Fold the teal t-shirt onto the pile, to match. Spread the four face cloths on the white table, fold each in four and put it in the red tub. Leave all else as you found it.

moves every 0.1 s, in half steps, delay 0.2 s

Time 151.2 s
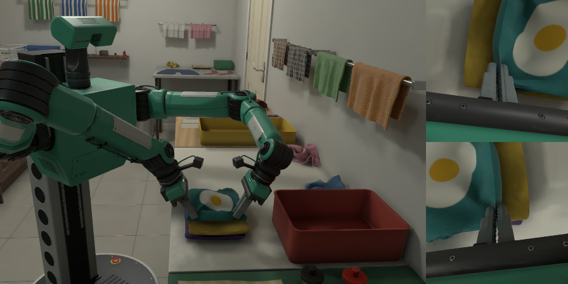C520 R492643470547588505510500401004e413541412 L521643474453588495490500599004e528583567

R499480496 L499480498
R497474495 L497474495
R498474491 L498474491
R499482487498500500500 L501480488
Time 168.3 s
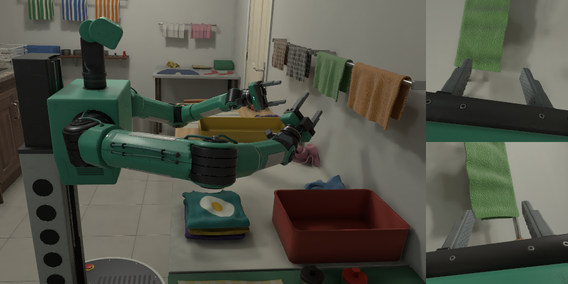C520 R585572536556445562434425493070e502581428 L572577596584474452532595504070e458627675

L496502476502508499500
L492504459505514497500
L488504443507520496500e517474498
L483508430510526494500e521466497
L479506427508530492500
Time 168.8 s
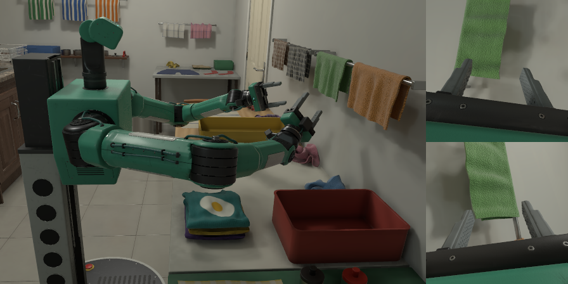C520 R585572536556445562434425493070e502581428 L571578590580474446534594504070e460624675

L478506431507530489500
L479504443503526486500e524436502
L484500459500522485500e522430503
L494492482496512484500e517424504
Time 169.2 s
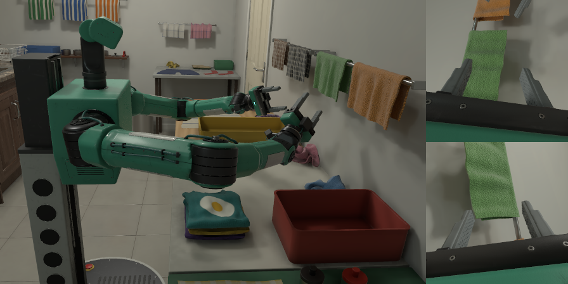C520 R585572536556445562434425493070e502581428 L567580575565472429541591501070e465614675

L504488501494504484500e516422502
L515484522490496483500e512424501
L524484543490486483500e508432500
L530482559490478483500e506434500
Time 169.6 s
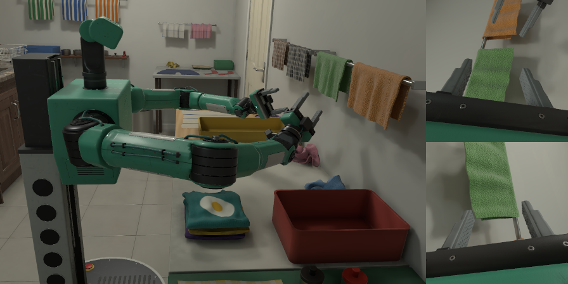C520 R585572536556445562434425493070e502581428 L567578573556462426551586495070e468599676

Re503502505 L534482570489474485500e502440499
L531480572491472487500e500448498
L526482569495472488500e498462500
L520486559496476491500e498472500
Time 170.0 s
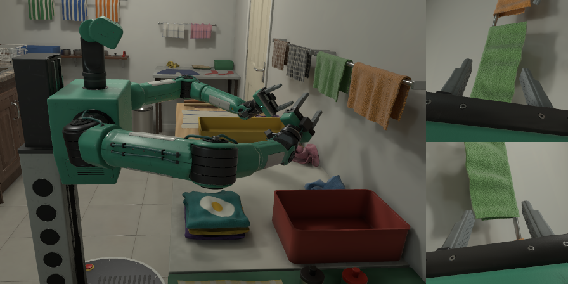C520 R585572536556445562434425493070e502581428 L574575586561450439562578498070e467585676

L513490545497482495500e498478500
L506492524499488498500e500486498
L502496509
hold
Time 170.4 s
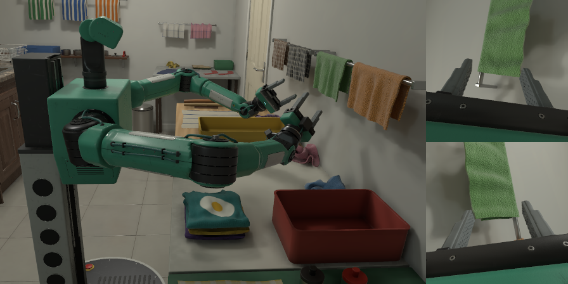C520 R585572536556445562434425493070e502580428 L578572598567445450566575507070e466580677

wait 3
L497498497
hold
hold
R498498500
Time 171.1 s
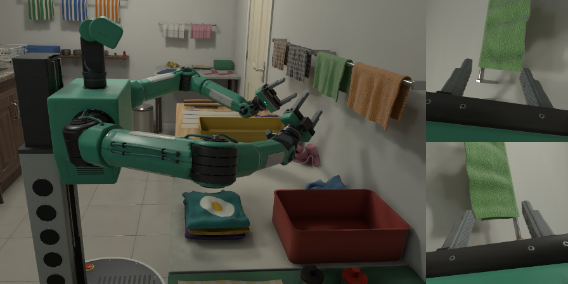C520 R585572536556445562434425493070e502580428 L579572598568445451566575507070e467580677

R504498501 L505496495
R511496505 L515496491
R521496507500500498500 L524496487
R529494509 L531496485
R532490510 L537494485500500498500
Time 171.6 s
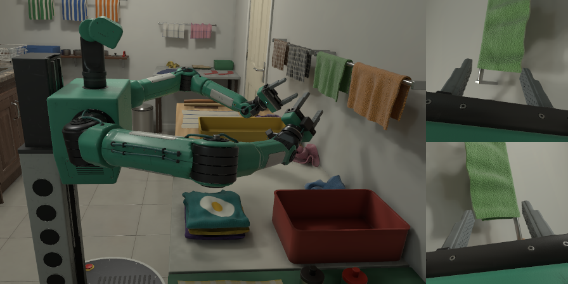C520 R587572537555445562434425493070e504581430 L581572597567445451566575507070e469580675

R532488512 L539490485
R534488511498500500500 L538490487
R534486513 L538488487
R532484510 L537486491e530494464
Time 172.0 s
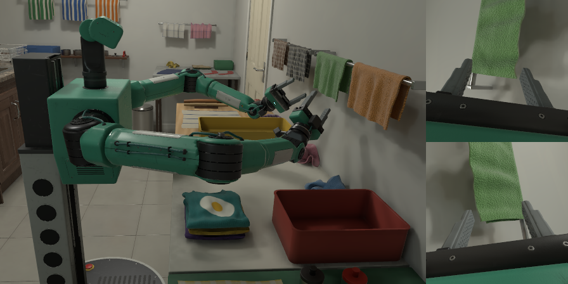C520 R595570539555444562433426492070e506581436 L589571594567444451567574507070e475581668

R531484510 L533484494e525490467
R525486506 L524484496
R517488506 L517486496
R508492502 L509490498
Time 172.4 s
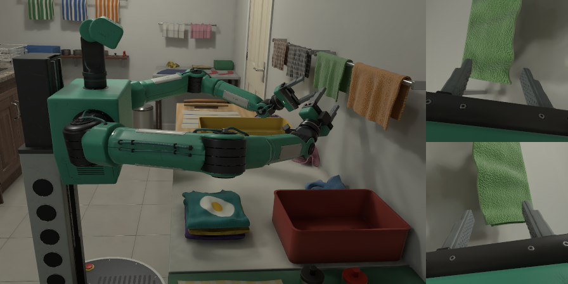C520 R602568542555445563433426493070e509580442 L597568592567444451567574507070e480579663

hold
hold
hold
hold
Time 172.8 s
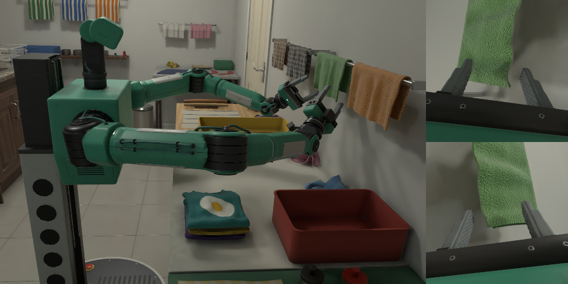C520 R604567542555445563433426493070e509580443 L599567592567444451567574507070e481579661

R496498499500500500493 L496498499500500500493
hold
hold
R498498500500500500493 L498498500500500500493
R498498500
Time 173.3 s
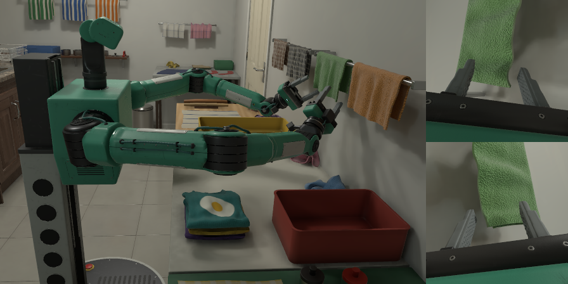C520 R604567542555445563433426493063e509580443 L599567592567444451567574507063e481579662

R498498500500500500493 L498498500500500500493
hold
R496498499500500498493 L496498499500500500493
hold
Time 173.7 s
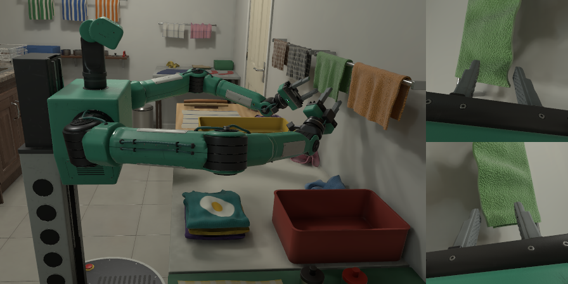C520 R604567542555445563433426493049e509580443 L599567592567444451567574507049e481579661

R498498500500500500493 L496498499500500500493
hold
R496496499500500500493 L498498500500500500493
hold
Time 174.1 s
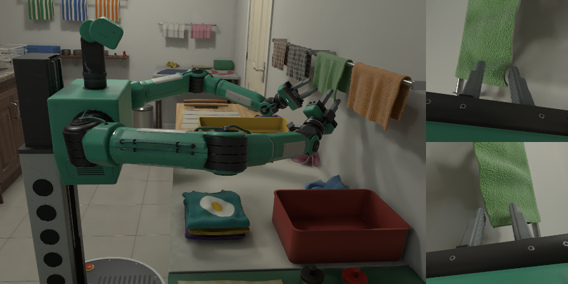C520 R604567542555445563433426493035e509580443 L599567592567444451567574507035e481579662

R496498499500500500493 L499498498500500500493
R498498500
R498498500500500500493 L496496499500500498493
hold
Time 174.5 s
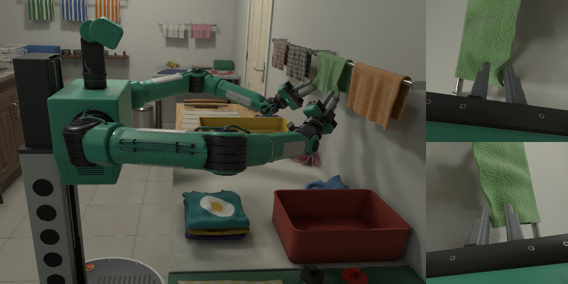C520 R604567542555445563433426493021e509580443 L600567592567444451567574507021e481579661

R496498499500500500495 L496498499500500500495
L498498500
R498498500500500500497 L498498500500500500497
hold
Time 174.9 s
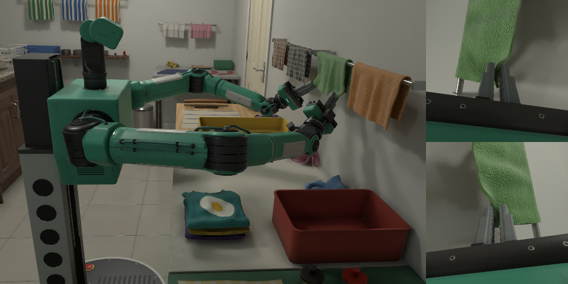C520 R604567542555445563433426493008e509580443 L599567592567444451567574507008e481579661

R498498500500500500497 L496498499500500500497
R496498499
hold
R496498499500500500504 L498496500500500500504
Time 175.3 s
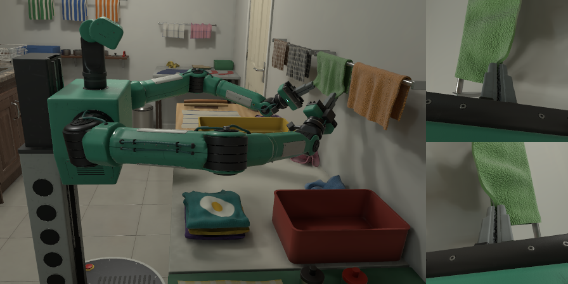C520 R604567542555445563433426493002e509580443 L599567592567444451567574507002e481579662

hold
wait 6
R494496499499498504500e500490502 L492496500501502504500
R490496499496496509500 L488496499501504511500
R484492500494492515500 L482494499503506519500
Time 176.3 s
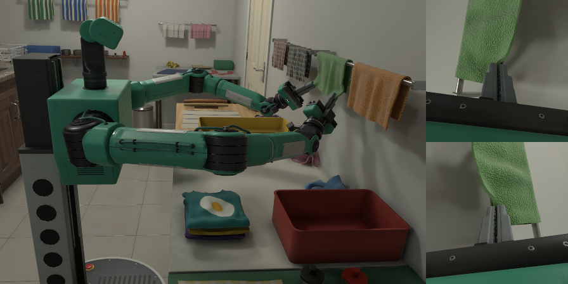C520 R604567542555445563433426493003e509579443 L599567592567445451567574507002e480578662

R480494499491490520500 L478494498504508524500
R480494497490488524500 L475492500503510528500
R480494497489488526500 L476494498505510530500
R480494497491490529500 L478494497502508532500
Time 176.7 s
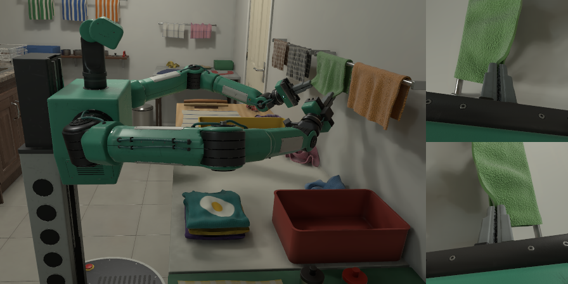C520 R601566542557455569443418493003e506573437 L596566592572456446556583506002e475573667

R480494499492490531500 L480494497500506531500e479464511
R480492499492492531500 L481494495500506531500
R480492497492492531500e485466488 L482494497500506531500
R482494497494494532500e486470490 L482494497498504531500
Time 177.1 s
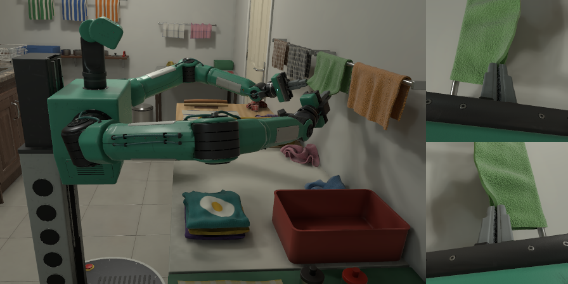C520 R598565542560472575463407495003e502566432 L592565592577473442535593504002e469565671

R482494499496494532500e487474493 L480494497498502531500
R479494501496496532500 L480494497499500529500
R480492499496500532500 L480492497497498528500
R480492499496500532500 L481492495496498530500
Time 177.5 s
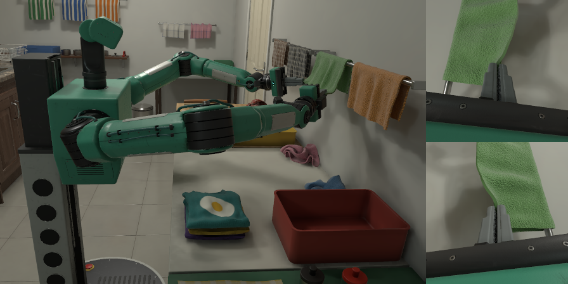C520 R594564541561489579486401498003e498560429 L589565592580490440514599502002e464559673

R480494499496500532500 L481494495498498531500
R482498499496502532500 L481498495499496529500e492480498
R479498501495504530500 L479498493499496529500e491474494
R477498500494506532500 L479498495499492529500e490466489
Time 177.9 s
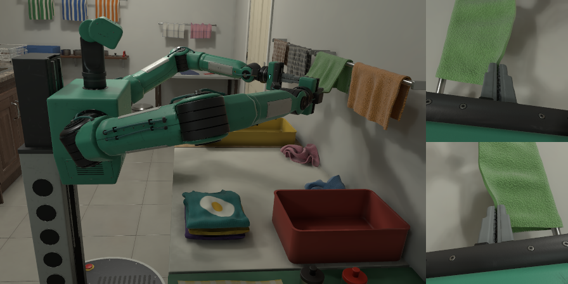C520 R591563540562506578510400500003e495552428 L585564591581506442492600499002e461554673

R477498500494508532500 L477498494499492529500e491462485
R478498498494508532500 L477498494499490529500e491466487
R476498498492510531500 L474502496501490529500e493470488
R474500497491510529500 L474500496503488528500e491466485
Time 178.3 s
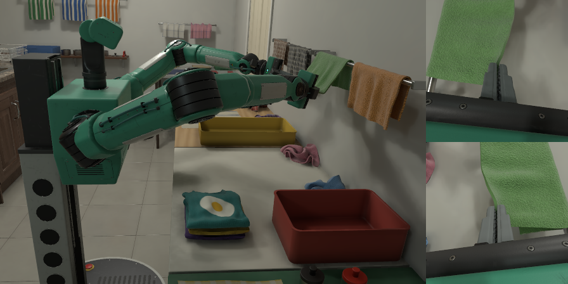C520 R587563541562523575532405503003e489540431 L581563591581522446472596497002e458546671

R468498498489512526500 L468498496503488528500e488462482
R462500496489514526500 L462498494504486526500e489470485
R455498497490514524500 L456500495504488524500e486474490
R453500496492510515500 L453500496504492516500e482480497
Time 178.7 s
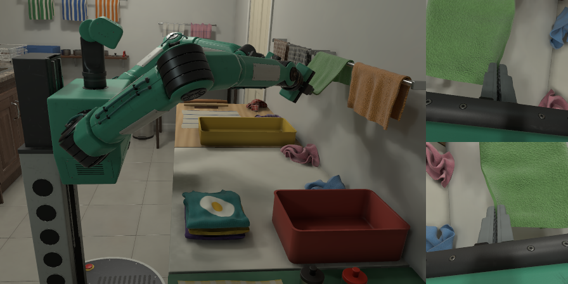C520 R581563540561541568551414505003e483528436 L576564590579540453453588495002e454538669

R450504495495506505500e471472499 L450504495502498509500e477488509
R444508494496502499500e472482489 L443508496
R437512494496502499500e468482488 L437510494500500502500
R431514495498504500500e466480489 L433514495
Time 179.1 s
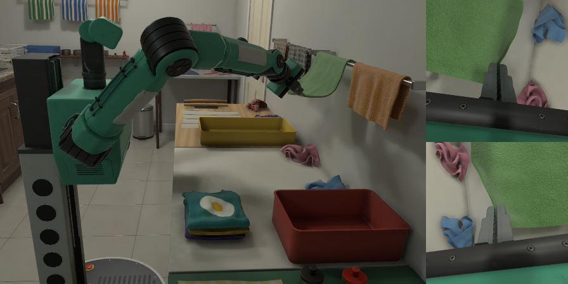C520 R571564539562549561559419506003e475520437 L566564589577548458445583494002e448534670

R427516496499504498500e466480489 L429518496500500502500e468512529
R427520496e473490483 L426520498e474528537
R432522499498502500500e491510471 L432518499500500502500
R443518498e505524466 L445516498
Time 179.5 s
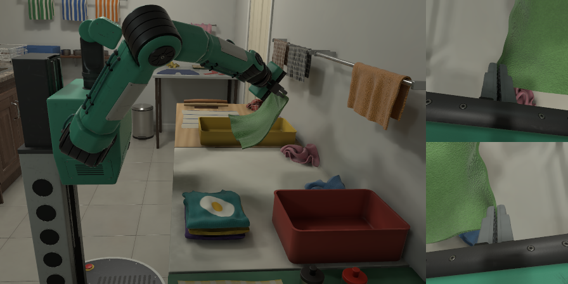C520 R557567538564549559557418506003e466515434 L551568588577548458444583494002e440536676

R458514495498502500500e510528469 L458512495
R476506498e509518482 L476506496501502502500
R490502499 L490502498
hold
